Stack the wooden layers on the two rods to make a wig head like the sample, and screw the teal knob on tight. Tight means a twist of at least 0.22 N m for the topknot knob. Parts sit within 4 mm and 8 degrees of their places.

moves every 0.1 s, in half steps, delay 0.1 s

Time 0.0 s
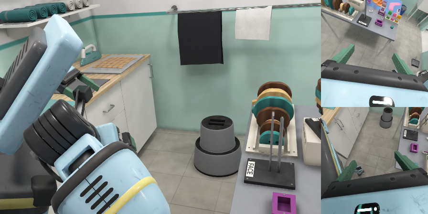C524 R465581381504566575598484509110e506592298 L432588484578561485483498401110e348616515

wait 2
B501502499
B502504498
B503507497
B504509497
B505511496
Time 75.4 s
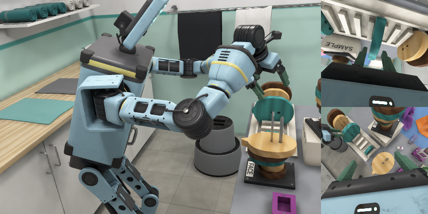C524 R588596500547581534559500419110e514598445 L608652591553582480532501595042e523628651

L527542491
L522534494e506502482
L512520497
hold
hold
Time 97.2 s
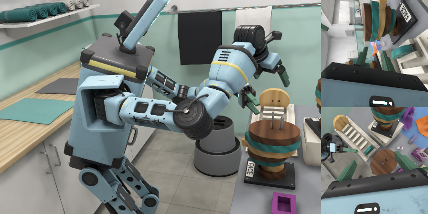C524 R588596500547581534559500419110e514598445 L589644545531528409511594532039e511658630

L534516590537500488500
L535516592537500488500
L533516591536500490500
L535514592536500490500
L535514592537500488500
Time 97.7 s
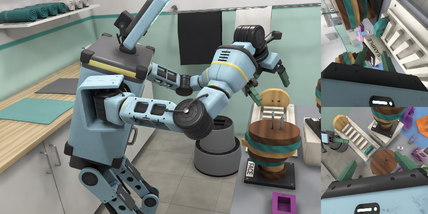C524 R588596500547581534559500419110e514598445 L598648570535553422520577561042e515648644

L535514592537500488500
L533514591537500488500
L535512592537500488500
L536512594537500488500e506462528
L535512592536500490500e503464525
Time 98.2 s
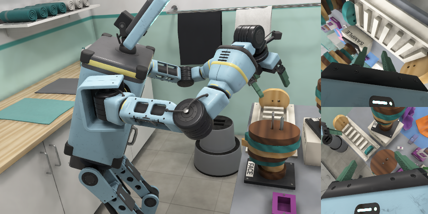C524 R588596500547581534559500419110e514598445 L608651595542571444528549583042e517639652

L535512595537500488500
L535510592535500487500
L534510594534500488500
L533510591536500490500
L528508575530498490500
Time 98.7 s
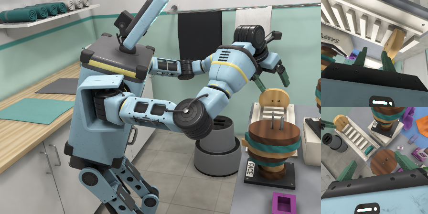C524 R588596500547581534559500419110e514598445 L617654620550581469532516593042e518631657

L521504554522498491500
L511502531512500494500
L505500514506500499500
L502500504
hold
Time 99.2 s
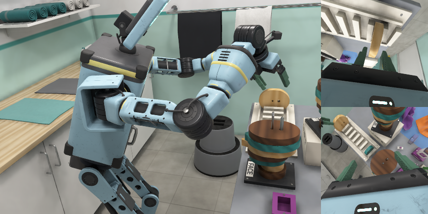C524 R588596500547581534559500419110e514598445 L621655630554582481532501595042e518628659

hold
L500500500
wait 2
L510514497
L520528493
L527538491
L527540491
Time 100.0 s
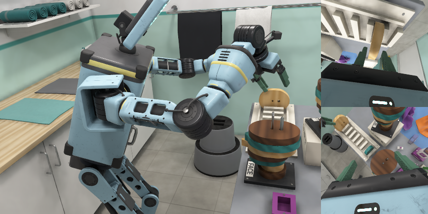C524 R588596500547581534559500419110e514598445 L624659629554582481532501595042e520628656

L523538493
L519530495
L512516497
hold
hold
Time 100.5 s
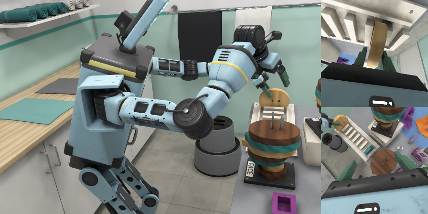C524 R588596500547582534559500419110e514598445 L629667628554582481532501595042e523629649

L500500500501500498460
L500500500501500498460
L500500500500500500462
hold
hold
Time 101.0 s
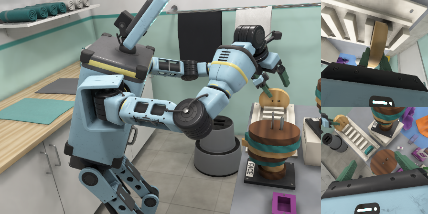C524 R588596500547581534559500419110e514598445 L629667628554582481532501595027e523629649

hold
L500472500
L498444496
L491426478492500501500
L480432454484500505500
L473440424474500508500e503490500
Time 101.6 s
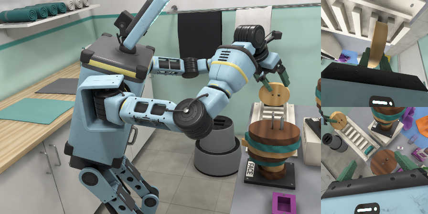C524 R588596500547581534559500419110e514598445 L627656625553582478532505595027e524626650

L469450403467500510500e505498491
L467458392463500512500e505506484
L466460390463500512500
L467458392465500513500
L466456393465500513500
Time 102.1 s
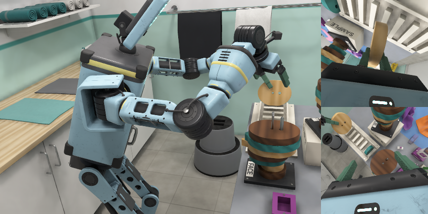C524 R588596500547582534559500419110e514598445 L619643598545576454530536588027e525626647

L466456393464500510500
L466458393464502510500
L468456394464502510500
L468454394464500510500
L467456396463500512500
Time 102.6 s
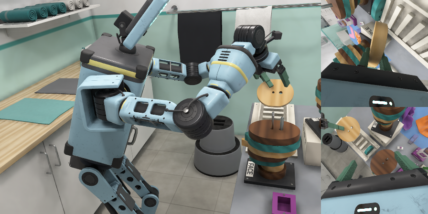C524 R588596500547582534559500419110e514598445 L610631570537562430524566571027e527630638

L467456396463500512500e502518458
L467454396463500512500
L468454397464500510500
L467456396464500510500
L467456396463500512500
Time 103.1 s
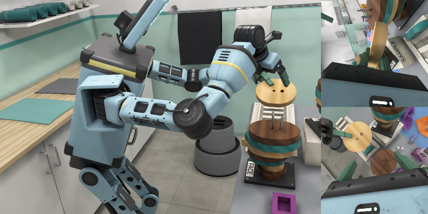C524 R588596500547582534559500419110e514598445 L601620542531539414515588545027e527635625

L467468396463500512500
L467484396463500512500
L465498398463500512500
L466508400464500510500
L470510414470500510500
